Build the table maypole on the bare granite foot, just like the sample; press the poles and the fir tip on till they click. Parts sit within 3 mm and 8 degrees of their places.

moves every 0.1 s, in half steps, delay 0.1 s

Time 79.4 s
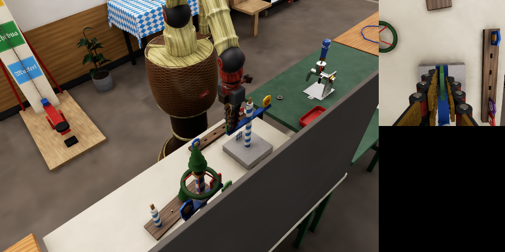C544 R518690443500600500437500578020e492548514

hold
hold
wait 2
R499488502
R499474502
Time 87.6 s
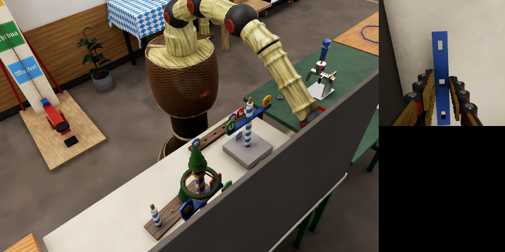C544 R578729412501600499443502582021e527599487

R450410536
R451412539
R451412540
R450412542503498503500
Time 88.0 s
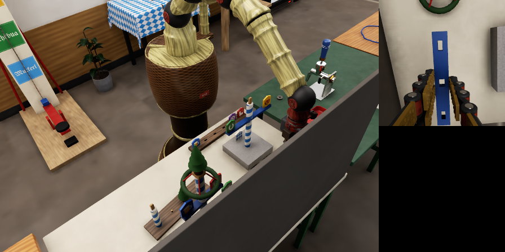C544 R568710420501600499443502582021e520578495

R449412544501496503500
R451414547502496501500
R451416551502496501500
R451416551504496501500
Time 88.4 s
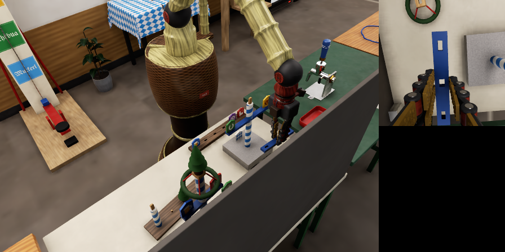C544 R558692430501600498441502581021e511560506

R451418553504496501500
R453420554502496501500
R454424554501496503500
R460430552501496503500
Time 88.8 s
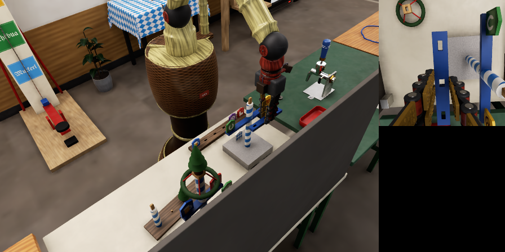C544 R548675442501600499439502579021e501546519

R466442544
R473456535
R482470523
R489482513
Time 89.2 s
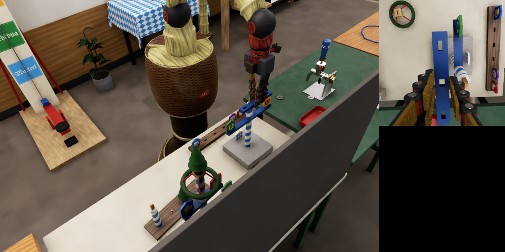C544 R541664451500600499438501578021e496539528

R494490506
hold
hold
R497496509
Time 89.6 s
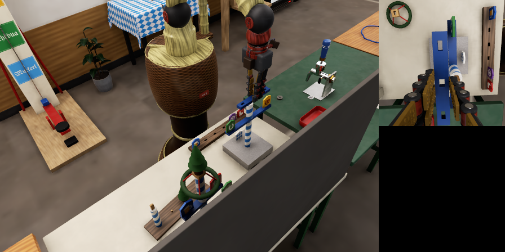C544 R540663452500600499438501578021e495538529

R494498519
R491502533
R489504539
R492508531
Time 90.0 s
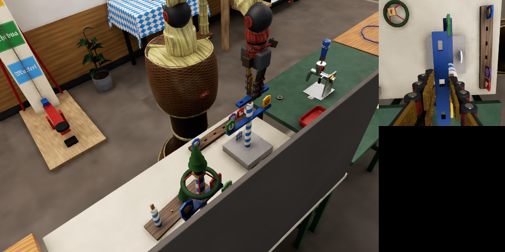C544 R539664457500600499438501578021e494537533

R494510519503500499500
R497512508
R497512501
R498510499
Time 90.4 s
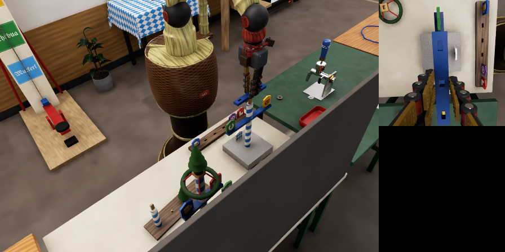C544 R539667460500600500438500578021e494537533

R496508501
R495508503
R497506501
R497502501
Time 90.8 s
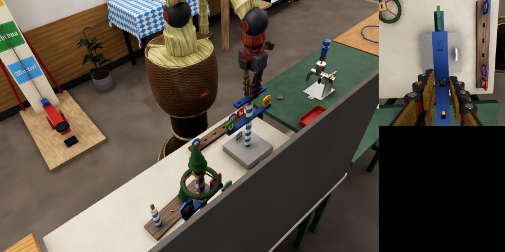C544 R539669460501600500438500578021e495538532

hold
hold
R497502501
R497508501
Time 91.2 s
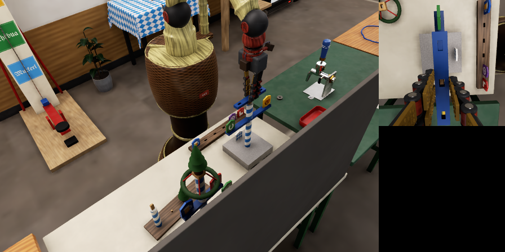C544 R539670460501600500438500578021e495538532

R497514501
R497514501
R497512501
R497508501
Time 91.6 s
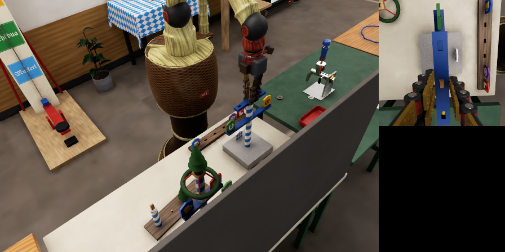C544 R539674460500600500438500578021e496539530

R497504501
R497502501
hold
hold
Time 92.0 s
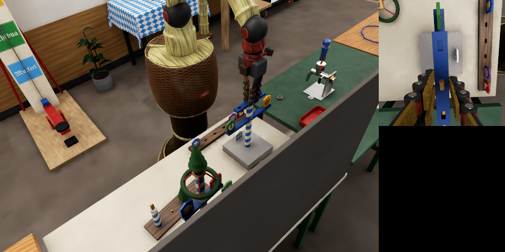C544 R539675460501600500438500578021e496540529

hold
R497496501498500499521
hold
R497496503500500500500
hold
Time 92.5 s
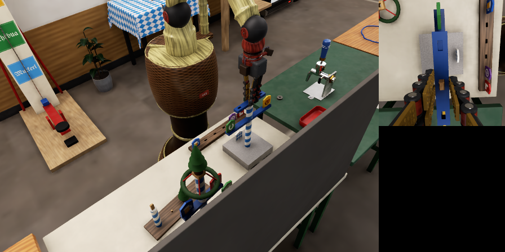C544 R539675460501600499438501578022e496539530

R497498501
hold
hold
hold
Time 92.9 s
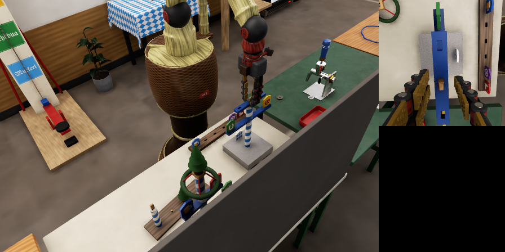C544 R539675460501600500438501578042e496540530

hold
hold
R497486501
R496476499500500500504
R487468494
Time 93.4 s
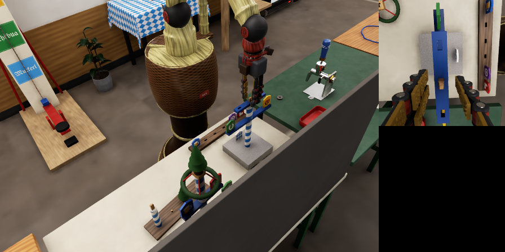C544 R539673460500600500438501578042e495539531

R476468484
R454470466
R437476449
R423486439
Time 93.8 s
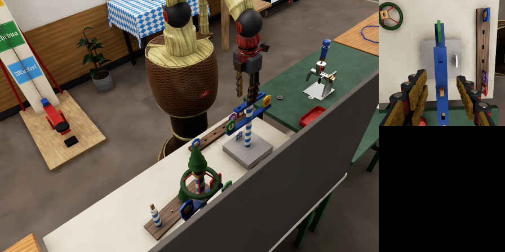C544 R530667453501600500438501578046e491538530

R416494434
R417502432
R417506432
R419510433
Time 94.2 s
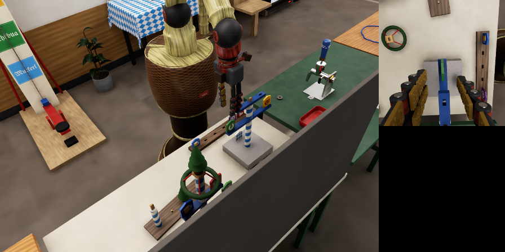C544 R512667438501600500438500578046e486540521

R419512433
R421518434497498501500
R422522432497496501500
R423524432499496502500
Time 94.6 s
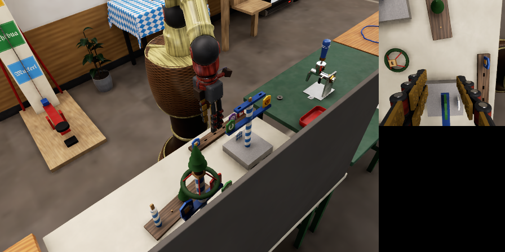C544 R494671423501600500437501578046e480546510

R425526435499496502500
R425530435497494501500
R427532436497494501500
R429534436497494501500
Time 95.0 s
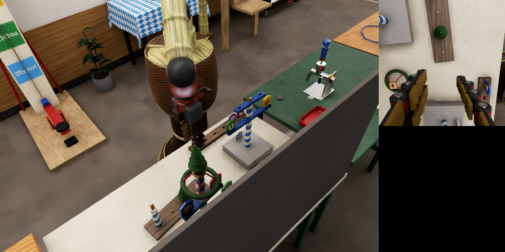C544 R478678408501600501434500575046e473555498

R431536435497494501500
R431540435497494501500
R431542435497496501500
R432544437497496501500
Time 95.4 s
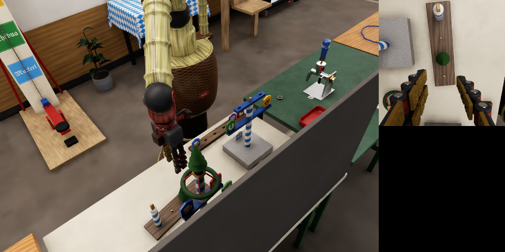C544 R462687393501600501431500573046e466569485

R435544436497494501500
R439546442497494501500
R444546446
R456540456497498501500
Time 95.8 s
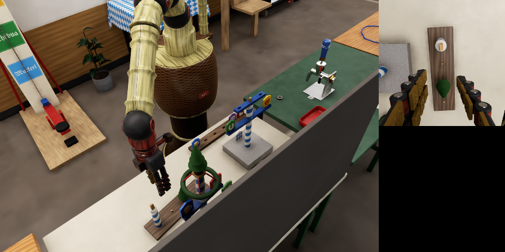C544 R448698380501600501429500570046e458585475

R467530466
R480518479
R489510488
R497504497
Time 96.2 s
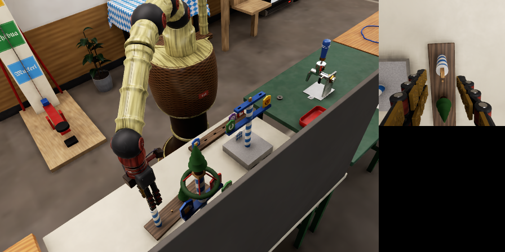C544 R442703374500600501428500570046e456595470

hold
hold
hold
hold
hold
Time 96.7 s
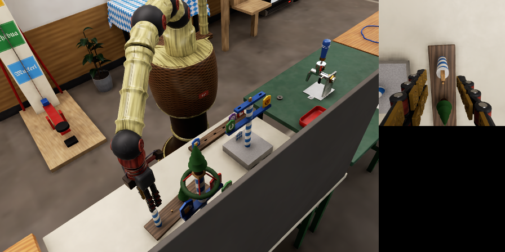C544 R442704374500600500428500570046e455595470

R503494503
hold
R503494505
hold
hold
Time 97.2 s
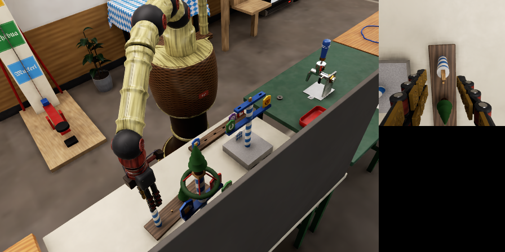C544 R442703374500600500428500570046e456595471

R499506504
R498520506
R498542506
R499556504
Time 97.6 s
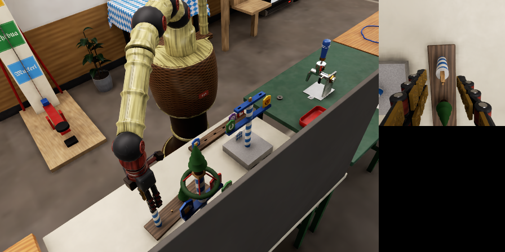C544 R442708374500600500428500570046e455597470

R500558506
R501546504
R501536504
R501528504
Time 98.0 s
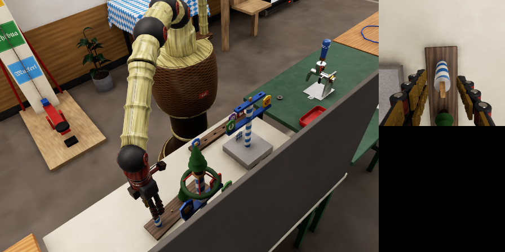C544 R442721374500600500428500570046e455605468

R501522504
R501516503
hold
hold
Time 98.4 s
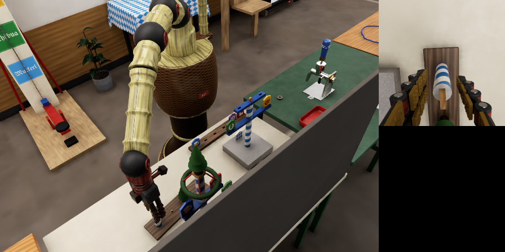C544 R442725374500600500428500570046e455608467

R501496504500498500460
R501496504500498500460
R499496504500500500460
hold
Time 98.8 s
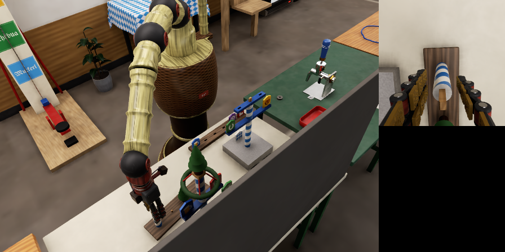C544 R442725374500600500428500569044e455608467

R501496504498500499460
R501496503498500499463
hold
hold
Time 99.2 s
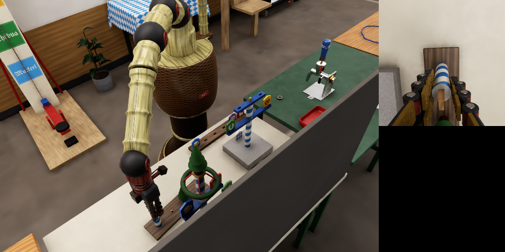C544 R442725374500600500428500569023e455607467

hold
R501494504
hold
hold
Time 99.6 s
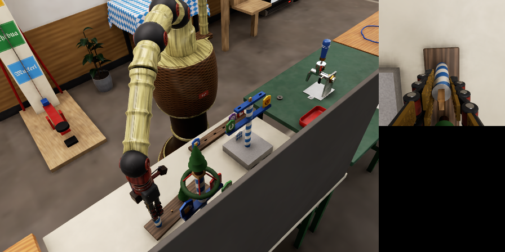C544 R442725374500600500428500569023e455607467

hold
R501486503
R501476503
R503462505
R508452509
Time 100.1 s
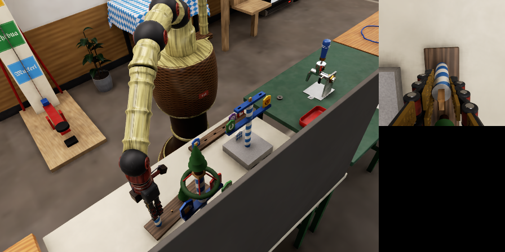C544 R442721374500600500428501569022e455604468

R521438520
R534426530
R546416539
R553414545502500501500
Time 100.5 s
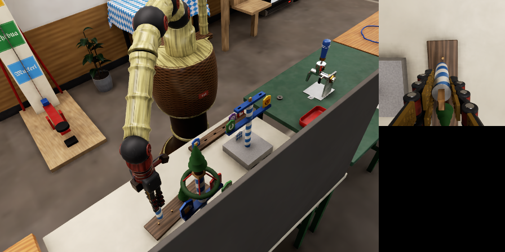C544 R447709378500600499428501569022e459589474

R556414548
R559418551
R561420552
R564424555
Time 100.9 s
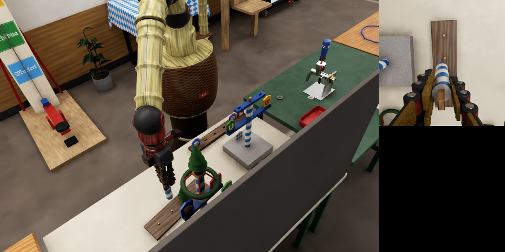C544 R462689390500600499428501569022e466571484

R563426557
R565428558503502499500
R566430560503504499500
R568434563503504499500
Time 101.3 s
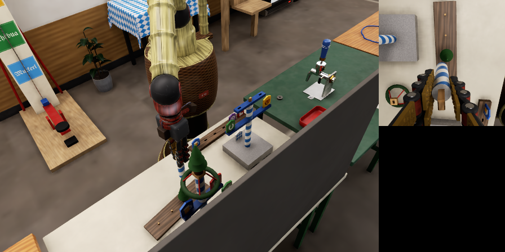C544 R474676400500600499429501570022e472557496

R570436563503504499500
R570438563502506501500
R569440565502506501500
R570444568503504499500
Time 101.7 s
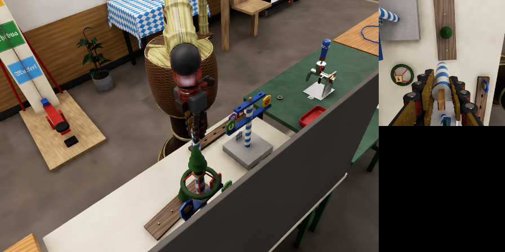C544 R489663413500600499431500572022e478546509

R572448568501504498500
R573452571501506498500
R573454573503506499500
R575458573503504499500
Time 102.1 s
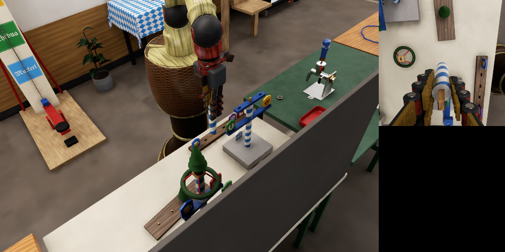C544 R504653428500600499434501575022e483538522

R575464573503504499500
R574468575503506499500
R573472573
R568478569501502498500
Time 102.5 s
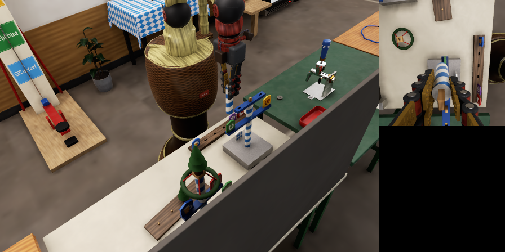C544 R521646443500600499437501577022e486533534

R556486561501502498500
R543492548
R527496532503502499500
R515498518
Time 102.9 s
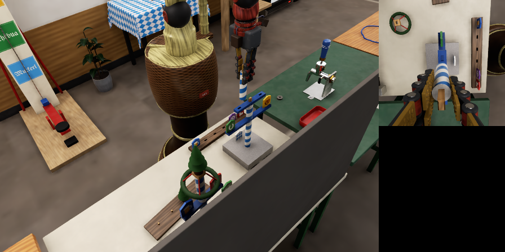C544 R532644455501600499437501578022e487531540

R506498508
hold
hold
hold
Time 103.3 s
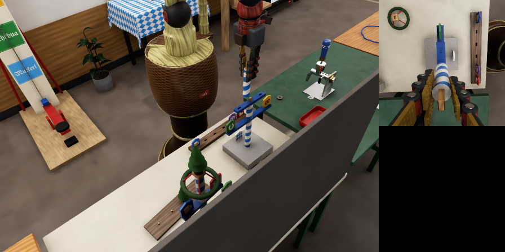C544 R534644457501600500438501578022e487531540

hold
R497498501
R496500501
R494498500
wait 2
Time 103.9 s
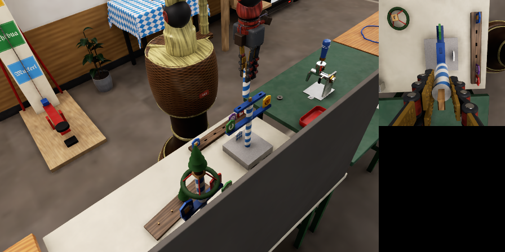C544 R533644456501600500438501578022e487531540

R497498501
R499498502
R506500506
R515502513
R519508519
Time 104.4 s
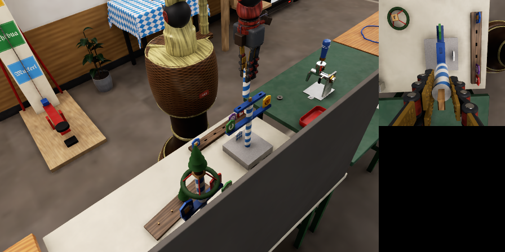C544 R535645458501600500438501578022e488532541

R519514519501500498500
R513516513
R503514505
R496510501
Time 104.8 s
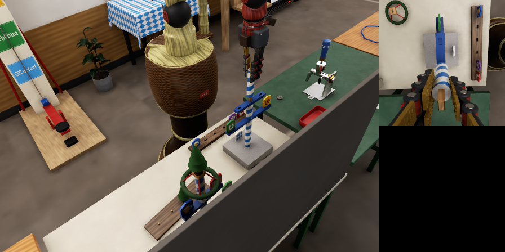C544 R539648460501600500438501578022e489532540

R496510501
R497510501
R497508501
R497504501
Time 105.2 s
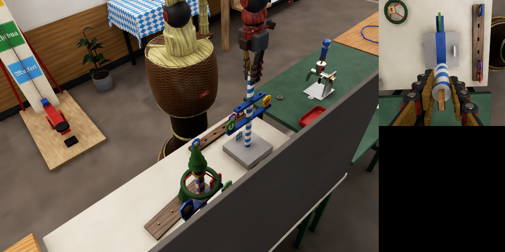C544 R538651460502600500438501578022e490533539

hold
hold
hold
R497502501
R497510501
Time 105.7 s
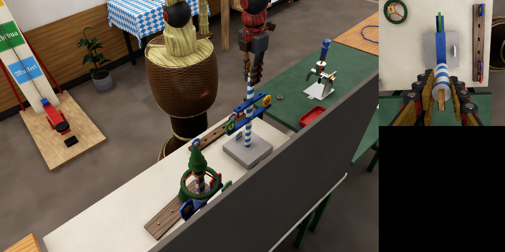C544 R538652460502600500438501578022e490533539

R497514501
R497512501
R497514503
R497518503
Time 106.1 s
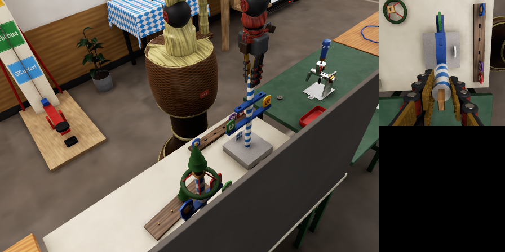C544 R538653460502600500438501578022e490533538

hold
R497518501
hold
hold
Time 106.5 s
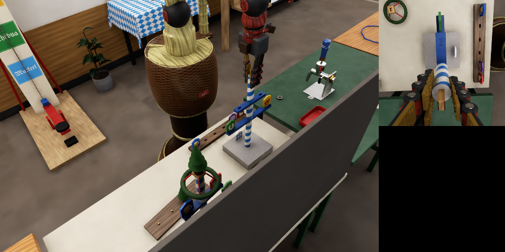C544 R539653460502600500438501578022e491534538

R497510503
R497504503
R497498503
R497492503
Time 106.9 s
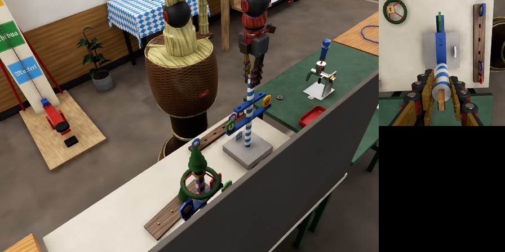C544 R539653460501600500438501578022e491534538

hold
hold
R495492503501500498519
hold
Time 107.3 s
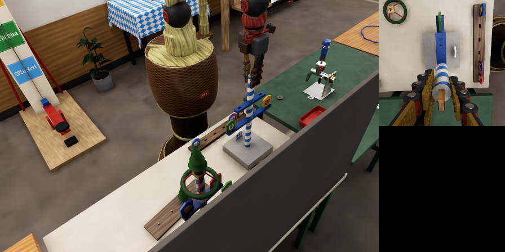C544 R538653460502600500438501578022e490533539

R497492501
R499492502500500500500
hold
hold
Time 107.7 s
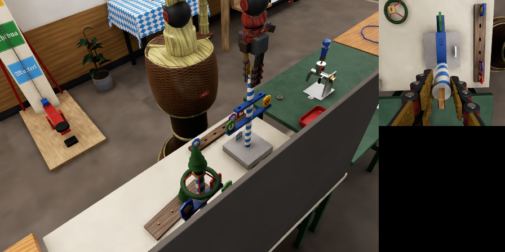C544 R539652460502600499438502578033e490533539

hold
hold
hold
hold
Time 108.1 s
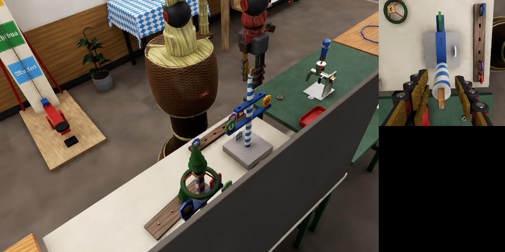C544 R539653460502600500438501578042e490533539

R496486501
R496474501
R497464501
R496462501500500500486
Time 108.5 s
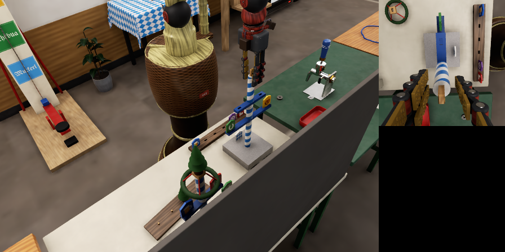C544 R538648460502600500438501578042e489532541

R485476489
R468498477
R449520464
R434534459
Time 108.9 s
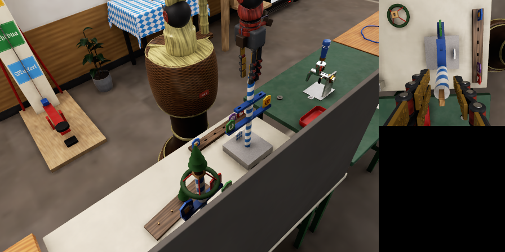C544 R532648455502600500438501578029e488532539

R422544463
R415550472
R413556484499498502500
R414560492
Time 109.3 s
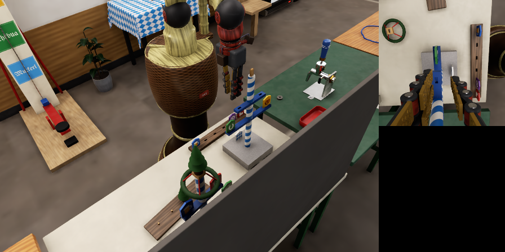C544 R515659449502600500437501578028e484535532

R418566506
R421568516
R426570526
R432572534499498502500
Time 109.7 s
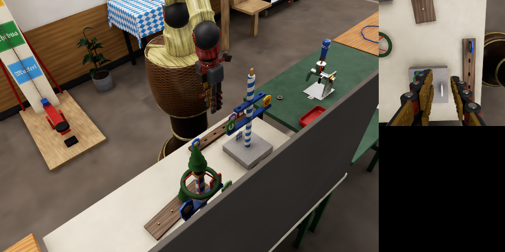C544 R498674451502600500437501578028e479538529

R439576543499498504500
R446578547
R454580550
R461582548
